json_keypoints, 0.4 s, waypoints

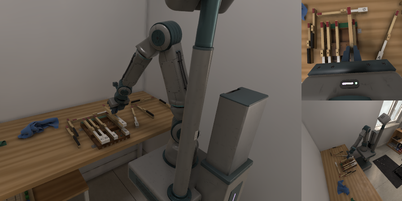R 505 99 128, 53 0 -85, 1 -100 0, 11. Base. Camera -376 561 649, 70 -58 -41, -62 -78 5
{"arm": {"points": [440.7, 98.4, 229.2, 504.6, 114.5, 127.7, 504.9, 83.6, 127.7]}, "base": [0.0, 0.0, 0.000]}

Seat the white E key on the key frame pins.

{"arm": {"points": [433.0, 173.4, 217.1, 497.1, 184.1, 115.7, 497.3, 164.0, 115.6]}, "base": [0.0, 0.0, 0.001]}
